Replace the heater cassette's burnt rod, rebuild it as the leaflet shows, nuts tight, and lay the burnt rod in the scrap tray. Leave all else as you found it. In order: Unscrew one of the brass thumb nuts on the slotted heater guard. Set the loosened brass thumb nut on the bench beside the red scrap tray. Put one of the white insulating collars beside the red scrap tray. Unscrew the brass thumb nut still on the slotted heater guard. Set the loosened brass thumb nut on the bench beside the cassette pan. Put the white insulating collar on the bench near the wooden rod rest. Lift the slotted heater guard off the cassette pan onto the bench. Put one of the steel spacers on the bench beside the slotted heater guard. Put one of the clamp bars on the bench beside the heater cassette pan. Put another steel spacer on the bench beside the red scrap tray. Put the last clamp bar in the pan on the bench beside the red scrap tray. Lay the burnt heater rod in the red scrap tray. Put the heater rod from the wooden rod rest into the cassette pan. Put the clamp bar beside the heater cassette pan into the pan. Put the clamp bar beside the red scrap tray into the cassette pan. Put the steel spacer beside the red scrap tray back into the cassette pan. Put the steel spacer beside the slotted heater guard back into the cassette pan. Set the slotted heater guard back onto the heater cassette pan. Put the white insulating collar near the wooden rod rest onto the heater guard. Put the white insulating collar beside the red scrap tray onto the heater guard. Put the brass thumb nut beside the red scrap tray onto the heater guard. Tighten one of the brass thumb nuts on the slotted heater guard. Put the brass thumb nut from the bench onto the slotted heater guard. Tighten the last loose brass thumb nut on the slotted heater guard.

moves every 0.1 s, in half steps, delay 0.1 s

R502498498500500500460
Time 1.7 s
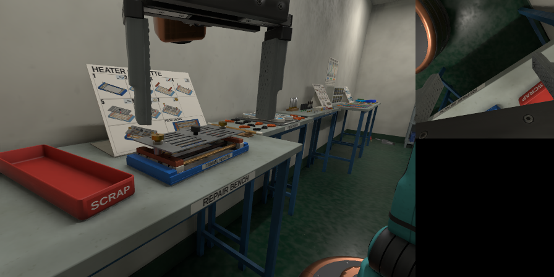C514 R501509300500600500408500460110

R496500513500508500460
R487504536500522500460
R474508568500542500464
R460514599500562500500
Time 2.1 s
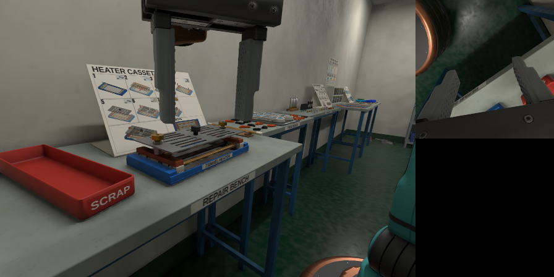C514 R500509303500600500406500466055

R450518623500578500500
R444522636502586500500
R443522640502588500500
R442522642502590500500
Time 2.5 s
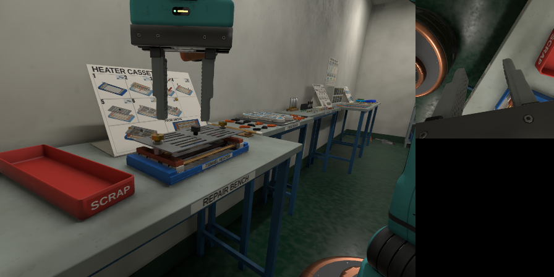C514 R491513322500600499400500507044

R442520642502590500500
R442520642502590500500
R443522640502588500500
R445524637502588500500
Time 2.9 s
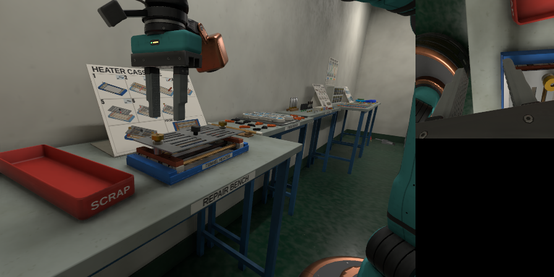C514 R481516345500600499416500555044

R453526620502578500500
R463528593502562500500
R477522559502540500500
R491514529
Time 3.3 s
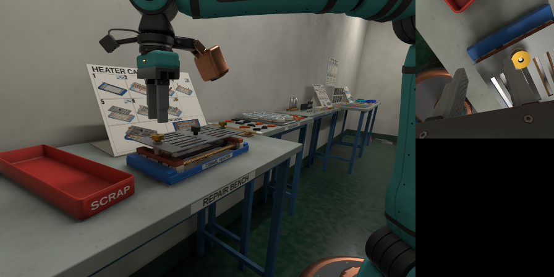C514 R473521364500600499446500584044

hold
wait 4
R502496498
R505494497
hold
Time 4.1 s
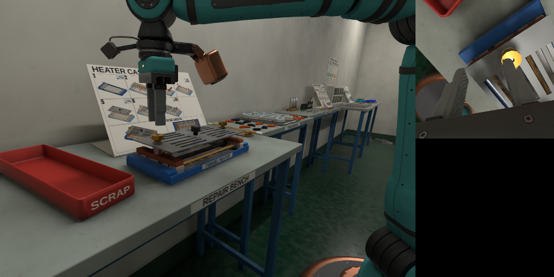C514 R472522366500600500451500587044

hold
hold
R502498502
R497502520
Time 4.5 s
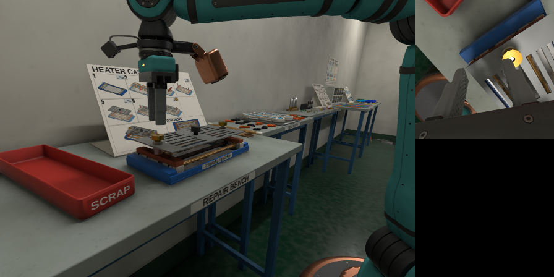C514 R472522366500600500451500587044

R493504539500502500500
R491508553
R490506555
R493504537
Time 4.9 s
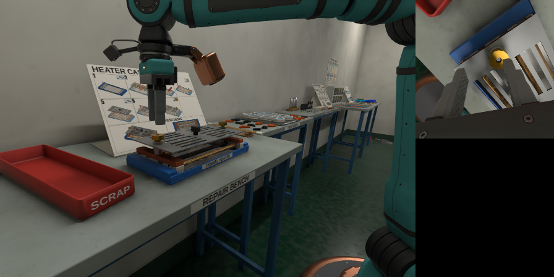C514 R471523372500600500451500587044

hold
R501498506
hold
hold
hold
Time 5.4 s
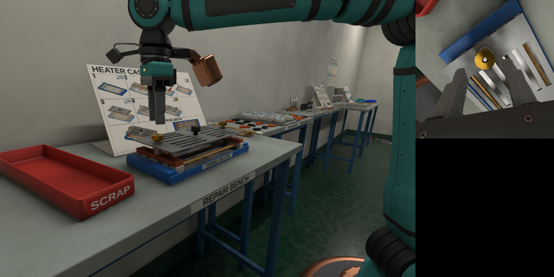C514 R470524376500600500451500587044

R502526500500502500500
R502552500
R502566500
R502556498
R504534499
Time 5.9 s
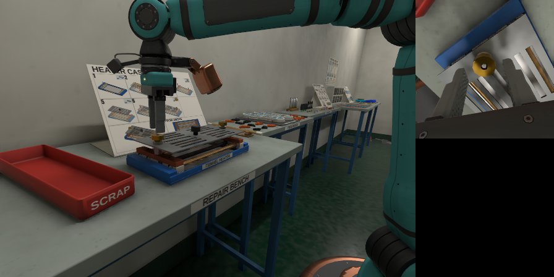C514 R470530376500600500452500588044

R504516499
hold
hold
hold
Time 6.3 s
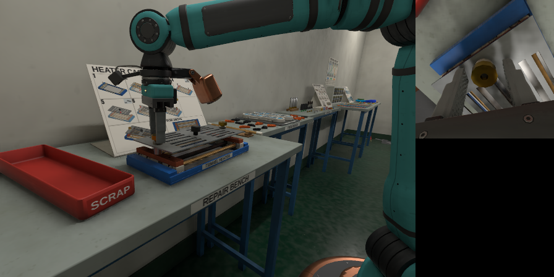C514 R470535376500600500452500588044

R502496498500500500460
R502496498500500500460
R502496498500500500464
hold
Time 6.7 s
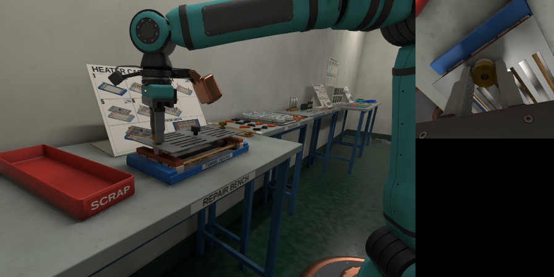C514 R470535376500600500452500588027

R502496500500496502500
R502496500500478502500
R502496500500452500500
R502496500500416500500
R502496498500388502500
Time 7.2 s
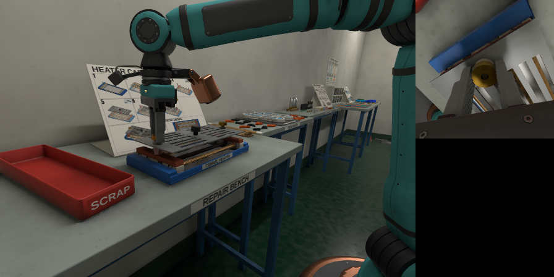C514 R470535376500600500444500583027

R502496498500368502500
R502496498500360502500
R502496498500358502500
R502496498500358500500
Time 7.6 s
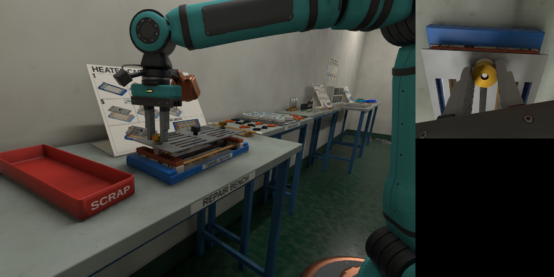C514 R470535376500600500404500530027

R502496498500358500500
R502496498500358500500
R502496498498358500500
R502496498498358500500
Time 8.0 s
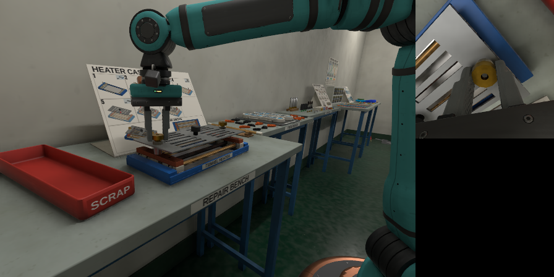C514 R470535376500600500412500452027

R502496498498358500500
R502496498498356500500
R502496498498354500500
R502496500498352500500
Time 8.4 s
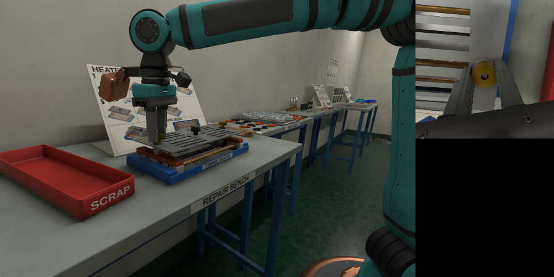C514 R470535376500600500474500403027

R502496500498352500500
R502494500498352500500
R502494500498352500500
R502494498500352498500
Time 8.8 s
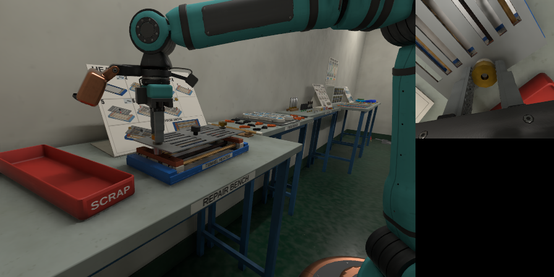C514 R470535376500600500554500416027

R502494500500352498500
R502494500500352498500
R502494500500352498500
R502494500500352498500
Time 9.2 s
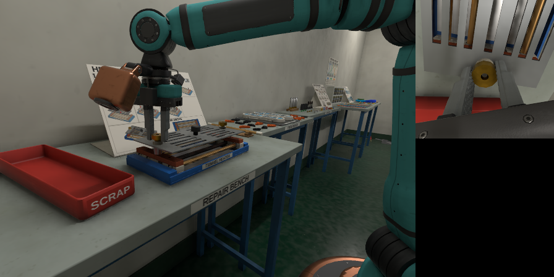C514 R470535376500600500599500484027

R502494500500354498500
R502494500500356498500
R502494500500358498500
R502494500500368498500
